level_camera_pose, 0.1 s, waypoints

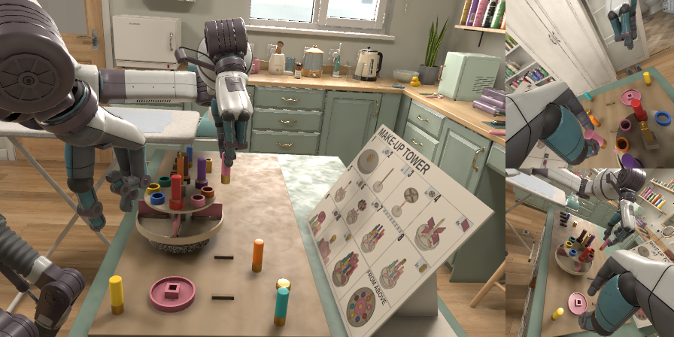R -179 281 487, 0 100 0, 44 0 90, 20, tips 21 30 154, 23 86 155, 9 55 93. L -31 295 756, 0 100 -2, -35 2 94, 6, tips 21 -38 153, 24 -72 154, 9 -55 79. Camera 1343, 3 39 92, 100 -7 0
R455570372500600500544500590020t500500500i500500500m500500500 L492574439500600498465502594006t500500500i500500500m500500500

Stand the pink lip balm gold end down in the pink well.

R455570372500600501544500590020t500500499 L484571432501600496463504593000t501491498i501509497
